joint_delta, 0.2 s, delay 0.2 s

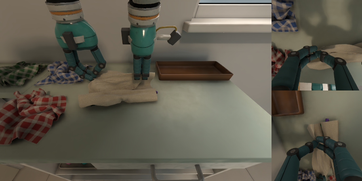R joints 87 33 -82 95 71 -77 -96, 470 -16 872, 22 -1 -98, -98 1 -22, 0, tips 0 -4 141, 12 6 144, -12 6 145. L joints 90 51 -92 102 -96 68 -17, 464 137 871, 10 0 -100, 4 -100 0, 0, tips 0 4 142, 12 -6 144, -12 -5 144. Torso joints 485. Base. Head 0 42. Camera 192 0 1049, 74 0 -67, 0 -100 0

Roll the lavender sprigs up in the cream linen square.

R500502499509493500508500t500516491i500487493m500485493 L499504498511491498510500t500483490i500515493m500513494
